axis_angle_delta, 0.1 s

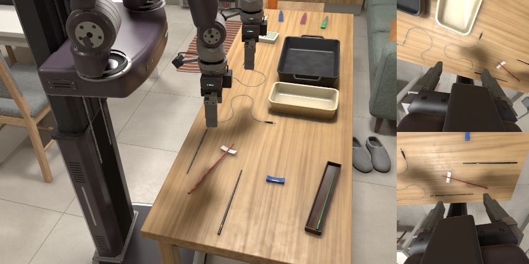R 319 -147 198, 0 0 -100, 0 -100 0, 94. L 396 129 203, 0 0 -100, 0 -100 0, 94. Base. Camera 440 -973 808, -15 76 -63, 99 15 -6

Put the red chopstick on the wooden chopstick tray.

right position: -0.1 -0.1 0.0; rotation: 0.59 -0.80 0.07 0.2
left position: -0.2 -0.1 0.1; rotation: 0.58 -0.82 -0.01 0.3
base: 2.9 2.1 0.1
